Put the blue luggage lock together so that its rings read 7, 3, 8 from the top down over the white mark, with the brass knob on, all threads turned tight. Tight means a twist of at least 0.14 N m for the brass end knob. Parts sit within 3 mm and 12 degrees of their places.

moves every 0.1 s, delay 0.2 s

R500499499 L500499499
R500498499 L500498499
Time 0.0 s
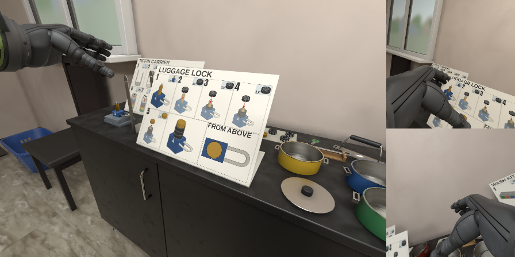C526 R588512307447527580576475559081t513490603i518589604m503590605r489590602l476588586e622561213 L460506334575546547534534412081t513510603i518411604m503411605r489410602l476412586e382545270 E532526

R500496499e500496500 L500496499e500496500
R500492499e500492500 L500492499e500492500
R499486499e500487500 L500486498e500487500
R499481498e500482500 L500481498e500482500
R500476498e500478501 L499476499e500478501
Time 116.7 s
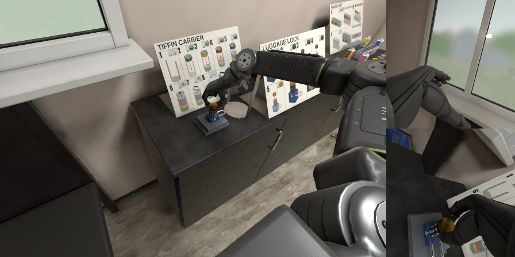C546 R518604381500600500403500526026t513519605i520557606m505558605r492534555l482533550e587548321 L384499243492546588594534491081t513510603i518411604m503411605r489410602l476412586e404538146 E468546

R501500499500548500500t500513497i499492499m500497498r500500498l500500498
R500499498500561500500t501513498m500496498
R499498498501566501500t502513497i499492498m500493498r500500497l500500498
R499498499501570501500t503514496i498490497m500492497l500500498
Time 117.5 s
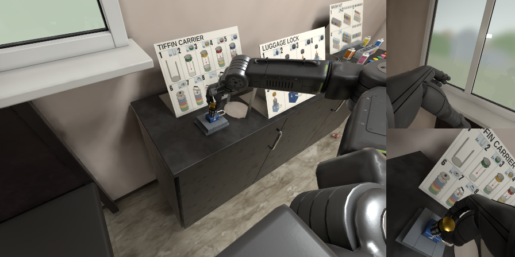C546 R518605381501600498468503595022t511522604i520557605m505557605r492534552l482533547e589547320 L384499243492546588594534491081t513510603i518411604m503411605r489410602l476412586e404538146 E468546

R499499499501571499500t504516496i499491498m500493498e424444525
R501497500501555498500t502507499i499496499m500497499e433445515
R503497500502535498500t501499500i499500500m500499500r500500501l500500501
Rt501499500i500501500m500501500
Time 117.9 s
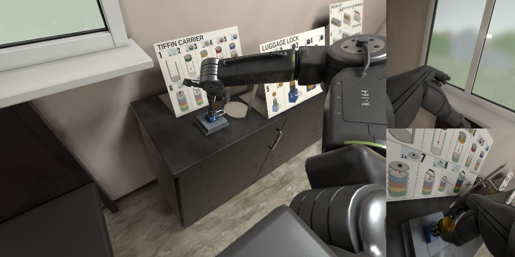C546 R517605381498600498547502588022t511522604i520557605m505557605r492534550l482533545e572537329 L384498243492546588594534491081t513510603i518411604m503411605r489410602l476412586e404538146 E468546

R502498500500506499500t501499500i500502500m500502500
Rt501499500i500502500m500502500
R501499499t500497500i500503500m500502500
hold
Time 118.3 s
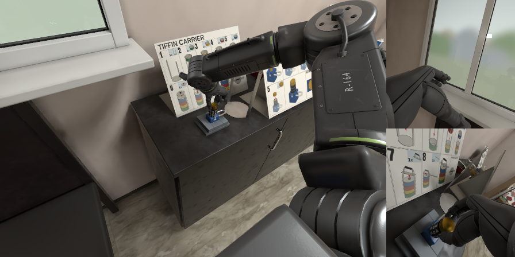C546 R518604381500600501571500570027t511520604i520558606m505559605r492534551l482533546e562529330 L384499243492546588594534491081t513510603i518411604m503411605r489410602l476412586e404538146 E468546

Rt500498500r500500501l501500501
Rt501499500r500500502l500500501
R501499499500499500500l500500501
R501499499500483500500t501500500r500500502l500500501
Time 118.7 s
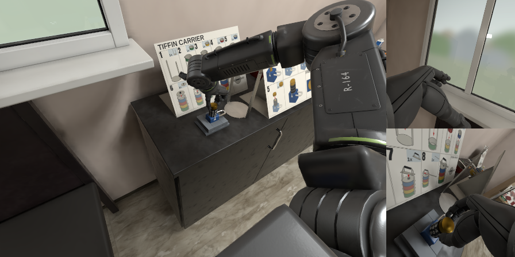C546 R518604381500600500571500570032t511517604i520561606m505561605r492534551l482533546e562529330 L384499243492546588594534491081t513510603i518411604m503411605r489410602l476412586e404538146 E468546

R501500499500460500500m500501500l500500501
R501500499500440501500r500500502l500500501e559528483
R500500498500430501500l500500501e570547477 Le502499498
R501499499501426501500l500500501e567555473
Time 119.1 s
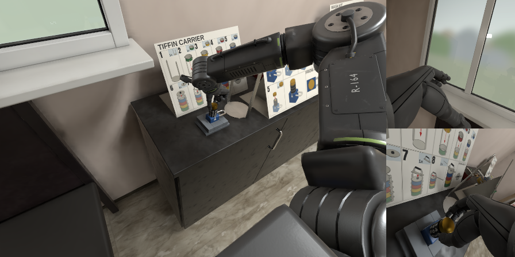C546 R518604381500600499552500585032t512517604i520561606m505561605r492533553l482533548e566529329 L384499243492546588594534491081t513510603i518411604m503411605r489410602l476412586e404538146 E468546

R504498500502425500500r499500501l500500502
R505497501502426501500
R503497501502428501500
R502497501502430502500
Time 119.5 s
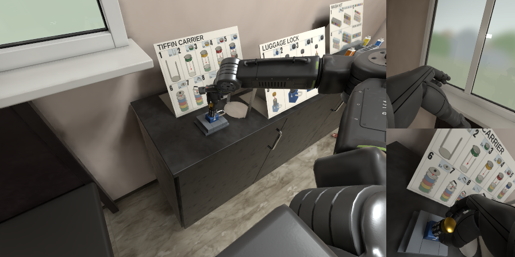C546 R517605380501600498473502596033t512517604i520561606m505562605r492533555l482533549e586543322 L384498243492546588594534491081t513510603i518411604m503411605r489410602l476412586e404538146 E468546

R501497502502431503500
R500497502501439503500t500505500i500494500m500495500
R499497501501459503500
R498498500t500505500i500499500m500495500
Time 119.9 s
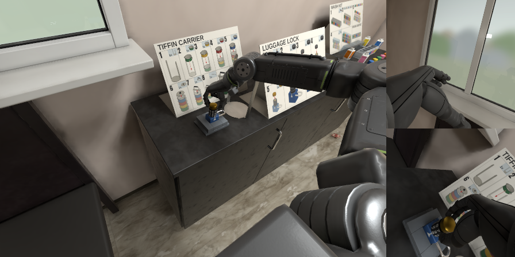C546 R519605381503600499413503549032t512517604i520561606m505562605r491533555l482533550e590547319 L384499243492546588594534491081t513510603i518411604m503411605r489410602l476412586e404538146 E468546

Rt500501499i499497499m500499499
R500499499500506501500t501509498i499494499m500497499r500500499l501500499
R501499499500527500500t501514497i499492498m500495498r500500497l501500498
R501499499500548500500
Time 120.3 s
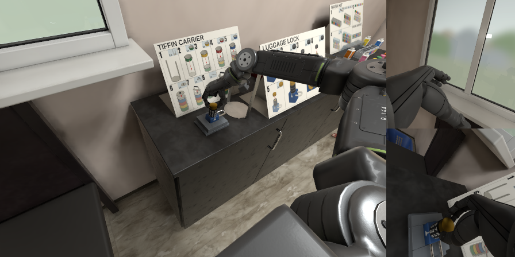C546 R518604381500600500403500524026t513520604i520558606m505558605r491533555l482533550e587548321 L384499243492546588594534491081t513510603i518411604m503411605r489410602l476412586e404538145 E468546

R501499499500561500500t501513497i499493498m500493498l500500498
R500499499501566501500t501515496i499491498m500492498r500500498l500500498
R499499499501570501500t502517495i499490497m500491497r500500498
R499498500502573501500r500500498l501500498
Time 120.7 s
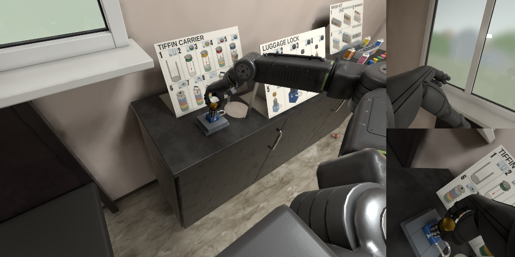C546 R519605381502600499427502568023t512522604i520557605m505558605r491533553l482533547e591548319 L384499243492546588594534491081t513510603i518411604m503411605r489410602l476412586e404538146 E468546

R500498500502575500500r500500498
R500498500502576500500i498491498r500500498l500501498e454484529
R498499499501574499500e438463530
R499499499501571499500t502515495i498492498e424443525
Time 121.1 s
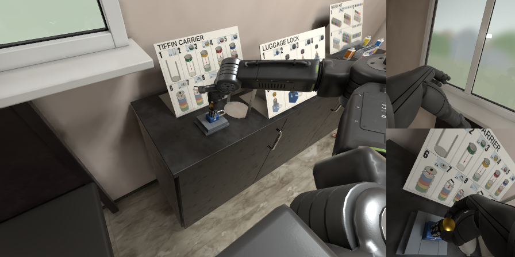C546 R518605381500600498498502600022t512522604i521555605m506558605r492533550l482533545e586546322 L384499243492546588594534491081t513510603i518411604m503411605r489410602l476412586e404537146 E468546

R502497499501556498500t501507498i499496499m500496499e433445515
R504497500502535498500t501499500i501500500m500500501r500500501l500499501
Rt501499500i500501500m500501500
R503498499500506499500t501498501i500502500m500501500
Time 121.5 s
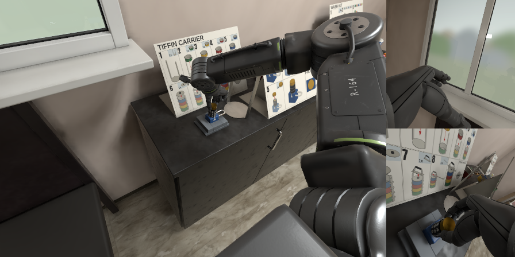C546 R518605381499600500565501576023t512522604i521556605m506558605r492533549l482534544e567533330 L384499243492546588594534491081t513510603i518411604m503411605r489410602l476412586e404538146 E468546

Rt500498500i500502499m500502499
Rt500497500i500503500m500502500
hold
Ri500502500m499500500
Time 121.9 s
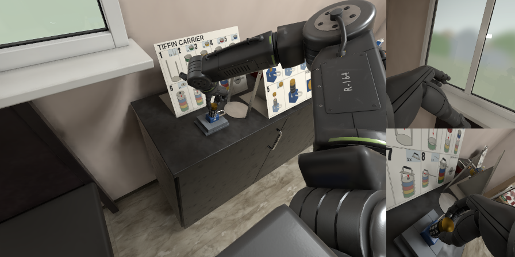C546 R518604381500600500571500570029t512519605i521559605m506561605r492533550l482533545e562529330 L384499243492546588594534491081t513510603i518411604m503411605r489410602l476412586e404538146 E468546

R500499499500493500500i499501500m499500500r500500503l501500501
R501499500500472500500i499501500l501500503
R501500499499449500500r500501503e549517486
R500500498499434501500r500501503l500500503e567540480
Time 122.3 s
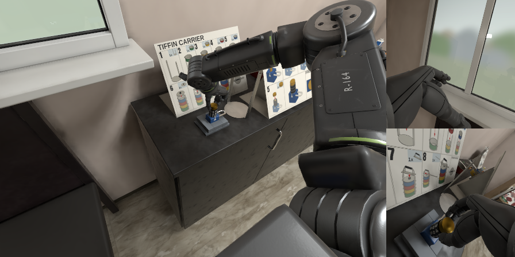C546 R518604381500600500568500573032t512517604i521561605m505562605r492533552l482533546e562529330 L384499243492546588594534491081t513510603i518411604m503411605r489410602l476412586e404538146 E468546

R500500498500427501500r500500502e571553474
R503499500501425501500e562550471
R504498501502425501500m501499500
R504497501503427501500
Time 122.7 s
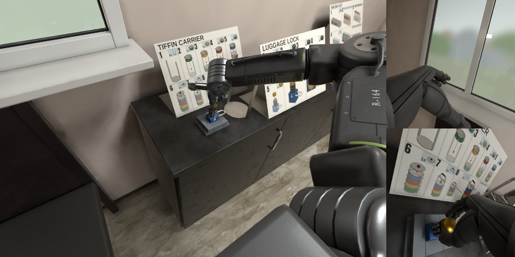C546 R517605380500600497504503600033t512517604i520561605m505562605r492533555l482533549e579538325 L384499243492546588594534491081t513510603i518411604m503411605r489410602l476412586e404538146 E468546

R502497501502429502500
R502497501502431502500
R501497502501433503500t501502500i500498500l500500501
R499497501501449503500t501505500i500495500
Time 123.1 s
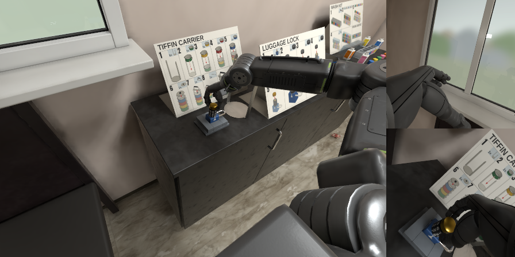C546 R518605380503600498430503571032t512517604i520561605m506562605r492533555l482533549e590547319 L384499243492546588594534491081t513510603i518411604m503411605r489410602l476412586e404538146 E468546

R498498501501469503500i500495500
R499498500t500505500i500495500
R500499499501497501500t500501500i500499500
R501499499500517500500t500507498i499497499m500497499l500500499
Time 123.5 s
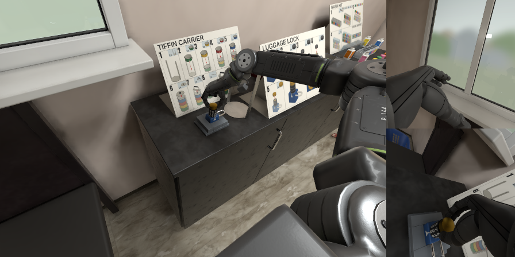C546 R518605381501600500403501526027t513520605i520557606m506561605r492533555l482533550e587548321 L384499243492546588594534491081t513510603i518411604m503411605r489410602l476412586e404538146 E468546

R501500499500538500500t501514496i499494498m499493498r500500498l500500498
R500499499500555500500t501518494i499491497m499492497
R499499498501562501500t502516495i498490497r500500497l501500498
R499498499501566501500i498489497m500493498l501501498
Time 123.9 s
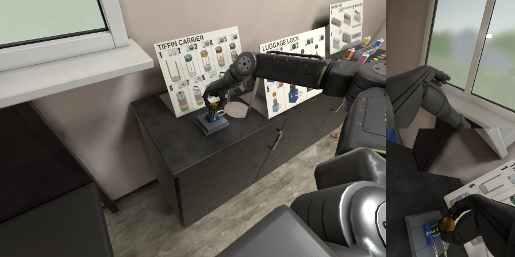C546 R519605381502600499411502546023t512522604i520557605m505559604r492533554l482533549e589548320 L384499243492546588594534491081t513510603i518411604m503411605r489410602l476412586e404538146 E468546

R499498500502570501500r500500498
R500498501502573501500t503515496r500500498l500500498
R500498501503576500500e461485526
R499498500502575500500r500500498l500500498e450476529
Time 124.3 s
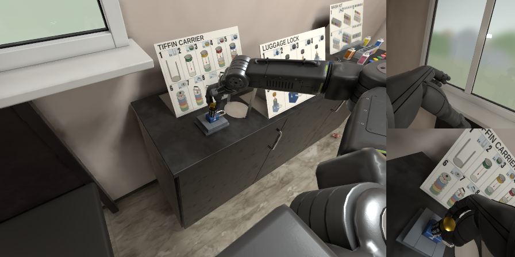C546 R518605381501600498465502594022t511523604i520557605m505559604r492533551l482534547e590547319 L384499243492546588594534491081t513510603i518411604m503411605r489410602l476412586e404538146 E468546

R499499499501573499500e433453528
R501498499501567499500t503511497i499493498m500495498e426443521
R503497500502548498500t501503500i500498500m500498500r500500501l500500501
Rt500499500i500501500m500500501e465472504
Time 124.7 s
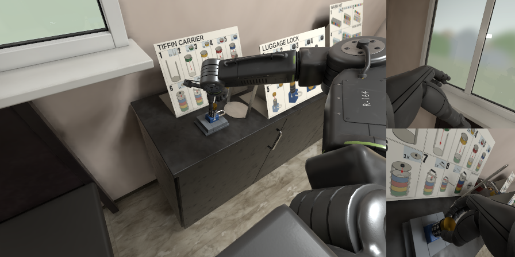C546 R517605381498600498545502589022t511523604i520556605m505559604r492533549l482534545e576541328 L384499243492546588594534491081t513510603i518411604m503411605r489410602l476412586e404538146 E468546

Rt500498500i500501500m500501500 Le503498498
Rt501498500i500502500m500501500
Rt501498500i500502500m500502499
Ri499502500
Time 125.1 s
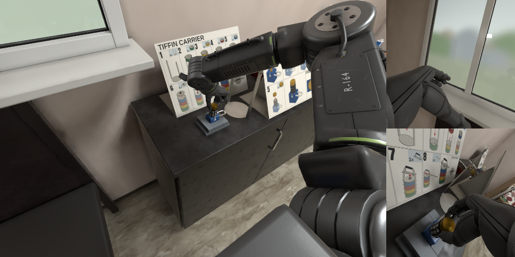C546 R518605381500600501571500571026t511521604i521558605m505560605r492533550l482534546e562529330 L384499243492546588594534491081t513510603i518411604m503411605r489410602l476412586e404538146 E468546

Rt500499500m500500499
Rm500499500
R501499499500486500500t500499500r500500501l500500501
R501499499499463500500t500499500i500501500m500500501r500500502l500499502
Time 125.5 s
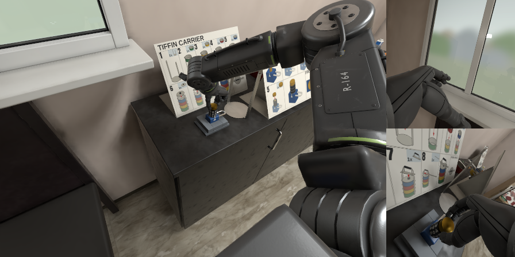C546 R518605381500600500571500570030t512519604i520560605m505561604r492533550l482534546e561528331 L384499243492546588594534491081t513510603i518411604m503411605r489410602l476412586e405538145 E468546

R501500499499442500500t501498500l501499502e558528484
R500500498500430501500r500500502l501499502e572548477
R501500499501426501500m500501500r500500502e571557472
R503498500502425501500l500500502
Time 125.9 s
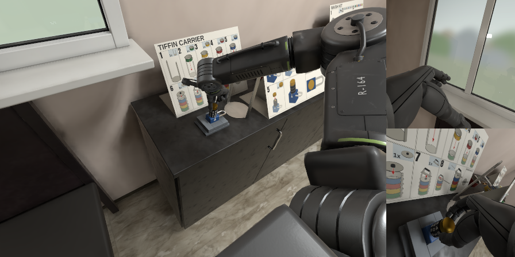C546 R518605381500600498537501593031t512518604i520561605m505561605r492533552l482533548e570531328 L384499243492546588594534491081t513510603i518411604m503411605r489410602l476412586e405538145 E468546

R505497501502426501500r500500501
R504497501502428501500r500500501
R502497501502430502500r500501501
R501497502502431503500
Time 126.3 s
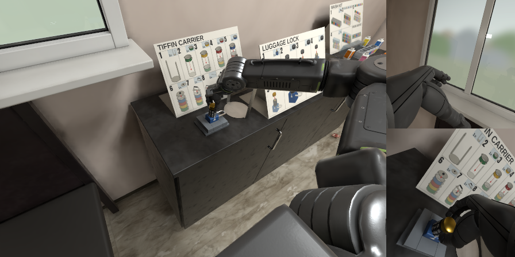C546 R518605380502600497456503590033t513517604i520561605m505562605r492533554l482533550e588545320 L384499243492546588594534491081t513510603i518411604m503411605r489410602l476412586e404538146 E468546

R500497502502437503500t500503500i500496500m500497500
R499497502501457503500t500504500i500495500m500496500
R498497500501477503500t500504500i500495500m500496500
Rt500504500i500501500m500495500
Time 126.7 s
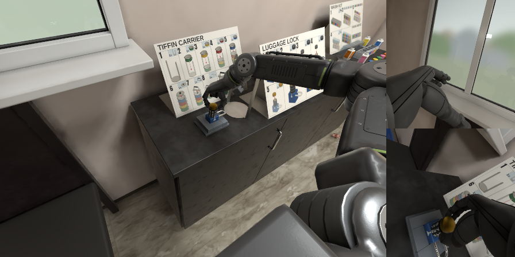C546 R519605381502600499407502536030t513518604i520560605m505561605r492534555l482533550e589548320 L384499243492546588594534491081t513510603i518411604m503411605r489410602l476412586e404538146 E468546

R500499498501504500500t500499500
R501499499500525499500t500502500i500497500m500499500
R501500499500545499500t501509498i499493499m500497498r500500499l500500499
R501499499500559500500t501516496i499491498m500494497r500500497l500500498
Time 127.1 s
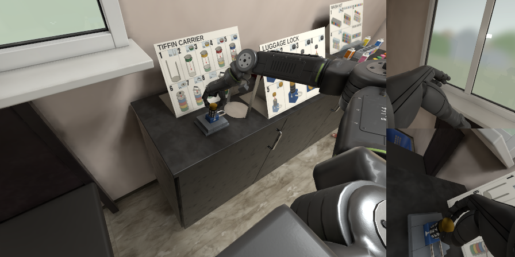C546 R518605381500600500404500528027t513519605i520559606m505558606r492534555l482533550e587548321 L384499243492546588594534491081t513510603i518411604m503411605r489410602l476412586e404538146 E468546

R500499499501564501500t502517495i499490497m500492497l501500498
R499498499502568501500r500500498l501500498
R499498500502571501500t503514496i498490497r500500498l501500498
R499498500503574501500r500500498l500500498
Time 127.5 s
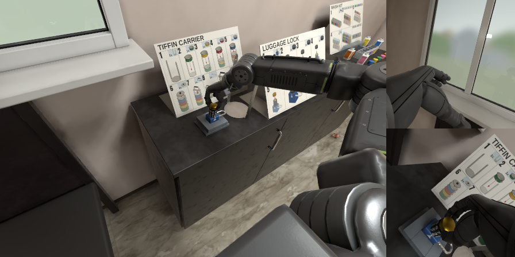C546 R519605381502600498439503579022t511523604i521557605m505557605r492534552l483533548e591548318 L384499243492546588594534491081t513510603i518411604m503411605r489410602l476412586e404538146 E468546

R499498500503575500500t504515496r500500498l500500498e458485527
R498499499502574500500e443467529
R499499499501572499500r499500498l500500498e427446526
R501497500501560498500t502508498i499495499m500496499r500500499l500500499e431445517
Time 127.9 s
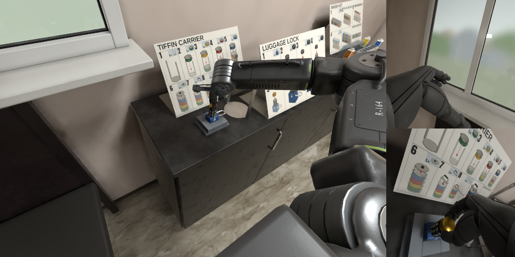C546 R518605381499600498515502599022t511522604i520556605m505557605r492534550l483533546e584545324 L384499243492546588594534491081t513510603i518411604m503411605r489410602l476412586e404538146 E468546

R503496500501539497500t501500500i500499500m500499500r500500501l500500501
Rt500499500i500501500m500501500
R502498499501507499500t501499500i500502500m500502500
R502498499t501499500i500502500m500502500
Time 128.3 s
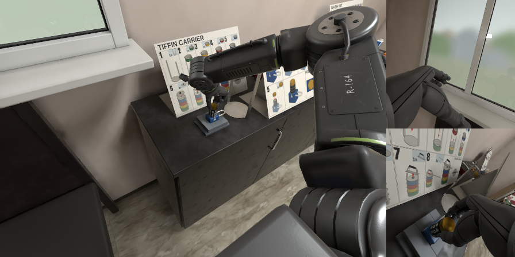C546 R518605381499600500569501573025t511521604i520557605m505558605r492534550l482533545e564531330 L384499243492546588594534491081t513510603i518411604m503411605r489410602l476412586e405538146 E468546

Rt501498500i500502500m500502500
Ri500502500
hold
R500500500499496500500i500501500r500500502l500500501
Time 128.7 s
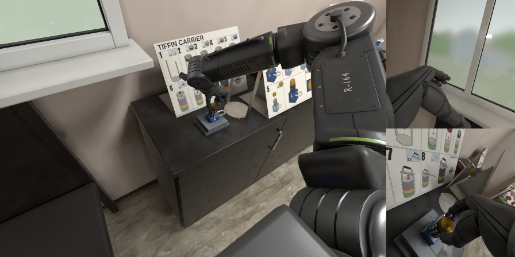C546 R518604381500600501571500570029t511519604i520560605m505561605r492534550l482533546e562529331 L384499243492546588594534491081t513510603i518411604m503411605r489410602l476412586e404538146 E468546

R501500500499476500500t501499500e517499494
R501500499499454500500l500499502e542512488
R500500498500436500500r500500502e563532481
R500499498500428501500e571550475
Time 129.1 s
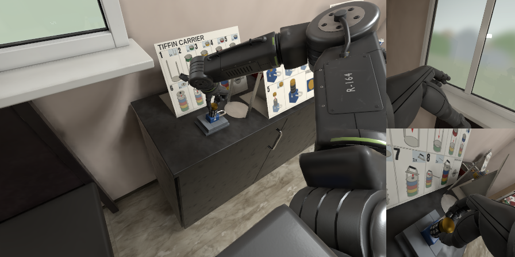C546 R518605381500600500561500579031t512518604i520561605m505561605r492534552l482533547e564529330 L384499243492546588594534491081t513510603i518411604m503411605r489410602l476412586e404538146 E468546

R502499499501425501500r500500502l501500501e565553471
R504498501502425501500
R504497501503427501500
R503497501502429502500r500500501l500500501
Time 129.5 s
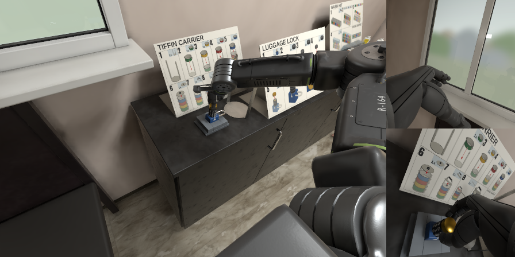C546 R517605380501600497487503599032t512518604i520561605m505562605r492533554l482532548e583541324 L384498243492546588594534491081t513510603i518411604m503411605r489410602l476412586e404538146 E468546

R502497501502431502500
R501497502501431503500i500499500l500501501
R499497502501445503500t500504501i500494500m500495500
R498497501501465503500m500499500
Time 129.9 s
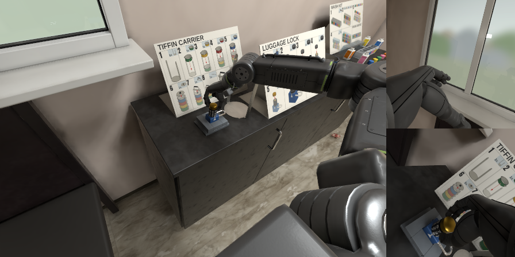C546 R519605381503600498420503560031t512518604i520561605m505562605r492533555l482532549e591547319 L384499243492546588594534491081t513510603i518411604m503411605r489410602l476412586e404538146 E468546

R499498499t500504500i499500500m500501500
Ri499498499m500499499
R501499499501512500500t500508498i499495499m500495499r499500499l500500499
R500500499500534500500t501509498i500494499m500494499r500500497l500500498
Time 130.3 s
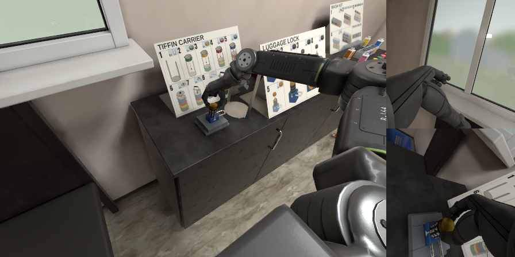C546 R518605381500600500403500524027t513520605i520558606m505561605r492533555l482533550e587548321 L384499243492546588594534491081t513510603i518411604m503411605r489410602l476412586e404538146 E468546

R500499499500552500500t501509498i500494499
R500499498501562501500t501510498i499494499m500495499r500500498l501500498
R500499499501565501500t501512497i499493498m499494498r500500498l501500498
R500499500502569501500t502513497i498492498m499493498r500500498
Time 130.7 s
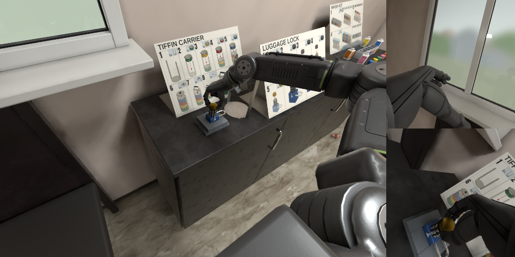C546 R519605381502600499418502558024t512522604i521557605m506558605r492533553l482533548e590548319 L384499243492546588594534491081t513510603i518411604m503411605r489410602l476412586e404538146 E468546

R500498500502572501500t503515495i498491497m499492497r500500498l500500498
R500498500502575500500t503516495i498490497m500491497r500500498l500500498e464487525
R499499500502576500500m500492497r500500498e450478530
R498499499501574499500l500501498e436457529
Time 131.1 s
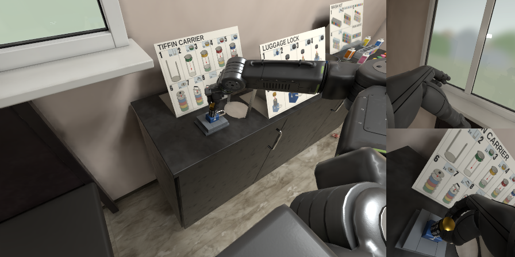C546 R518605381500600498481502598022t513523604i520557605m505558605r492533550l483533546e589547320 L384499243492546588594534491081t513510603i518411604m503411605r489410602l476412586e404538146 E468546

R500498499501569499500t501513496i499492498m500494498e425443523 Le503498498
R502497499501551498500t501505499i500497500m500498500l500500501e438450513
R503497500501531498500t501499500i500501500m500499500r500500501
Rt501498500i500501500m500501500
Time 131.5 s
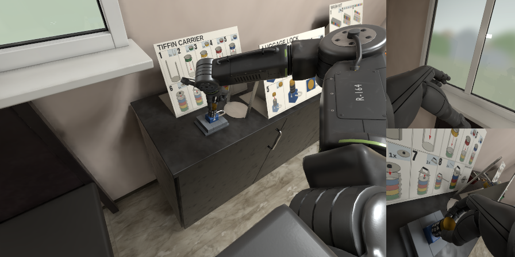C546 R517605381498600499557502582022t512523604i520557605m505558604r492533549l482534544e571537329 L384499243492546588594534491081t513510603i518411604m503411605r489410602l476412586e404538146 E468546

R502498499500505499500t501498500i500502500m500501500
Rt501498500i500502500m500502500
Rt501498500i499503500
R501499499m500501500
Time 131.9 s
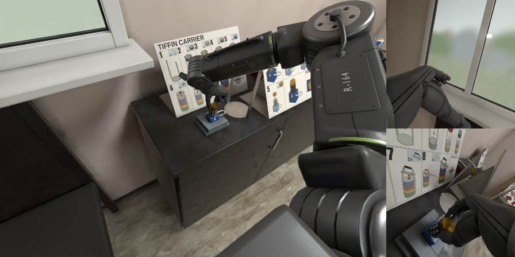C546 R518605381500600500571500570028t512520604i520559606m505560605r492533550l482533545e562529330 L384498243492546588594534491081t513510603i518411604m503411605r489410602l476412586e405537145 E468546

Rt500498500i500501500r500500501l500500501
R501500500500489500500r500500503l500499502
R501500499500467500500
R500500499499445500500r499500503l501499502e554522485
R500500498499432501500r499501503l500500501e567540479
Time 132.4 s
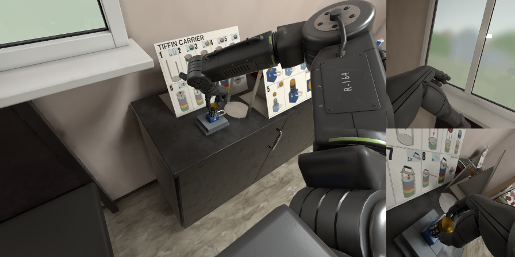C546 R518604381500600500570500572032t513518604i520561606m505561605r492533551l482533546e562529330 L384499243492546588594534491081t513510603i518411604m503411605r489410602l476412586e405537145 E468546

R501499499500427501500l500500501e570553473
R503499500502425501500l500500501
R504498501502426501500l500500501
R503497501502427501500l500500501
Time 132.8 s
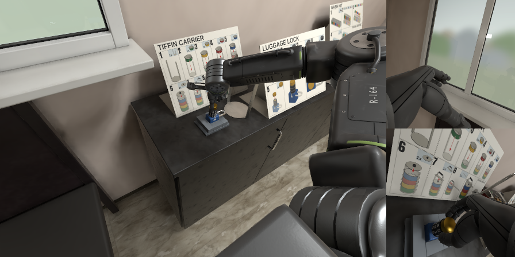C546 R517605381500600497510503599032t513517604i520561606m505562605r491534555l482532548e580539325 L384499243492546588594534491081t513510603i518411604m503411605r489410602l476412586e404538146 E468546

R502497501502429502500
R501497501502431503500
R501497502502435503500t500502500i500496500m500498500
R499497501501453503500t500504500i500494500m500495500
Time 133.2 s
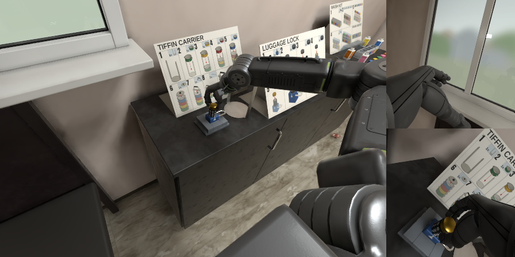C546 R518605380503600498434503575032t513517604i520561606m505561605r491534555l482532549e590546319 L384499243492546588594534491081t513510603i518411604m503411605r489410602l476412586e404538146 E468546

R499498500501473503500t500504500i500494500
Rt500504500i500500499m500495500
R500499499501500501500t499500500i500499499m501500500
R501499499500521500500t500506499i499494499m500498499
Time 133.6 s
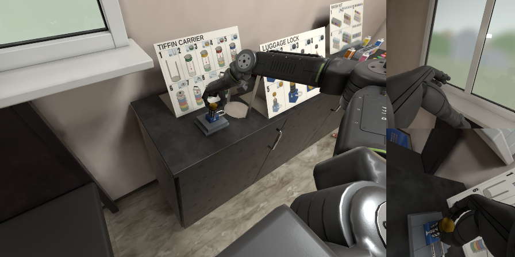C546 R518605381501600500404501527026t513519604i520557606m505558605r491534555l482532549e587548321 L384499243492546588594534491081t513510603i518411604m503411605r489410602l476412586e404538145 E468546

R501499499500542499500t500510498i499492499m500496498r500500497l501501498
R500499498500557500500t501511497m500495498
R499499498501563501500t502512497i499492498m500494498l501501498
R499499499501567501500t503513497i499491498m500493498r500500498l501500498
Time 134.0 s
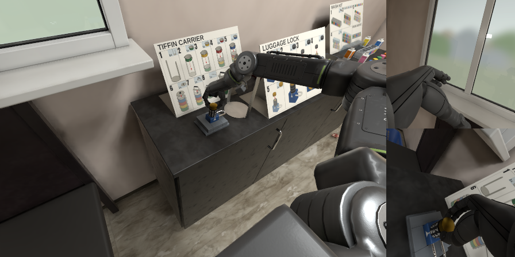C546 R518605381501600499409501542024t512521604i520556605m505557605r491534554l482533549e589548320 L384499243492546588594534491081t513510603i518411604m503411605r489410602l476412586e404538146 E468546

R500498500502571501500t504515496i498490497m499492497r500500498l500500498
R500498500502574500500t504516496m499491497r500500498l500500498
R500498500502576500500m500492497r500500498l500500498e459487527
R499499499502574500500t504516495r500500498e447474529
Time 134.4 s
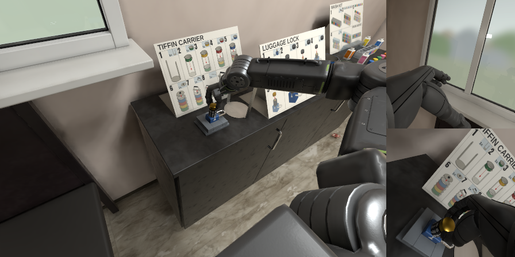C546 R518605381501600498460502592023t511521604i520556605m505557605r492534551l482533546e589547319 L384499243492546588594534491081t513510603i518411604m503411605r489410602l476412586e404538146 E468546

R499499499502571499500e432453527
R500498499502562498500t502511497i499493498m500495498e429444519
R502497500501543498500t501502500i500498500m500498500r500500501
R502497500501524498500t500499500i499500500m499500500
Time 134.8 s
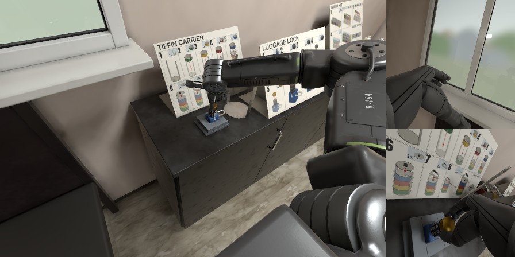C546 R518605381498600498540502592022t512522604i520556605m505557604r492534549l482533544e575540328 L384499243492546588594534491081t513510603i518411604m503411605r489410602l476412586e404538146 E468546

Rt500498500i500501500m500501500
Rt501498500i500502500m500501500
Rt501498500i500502500m500502500
Rt500497500i500503499m500502499
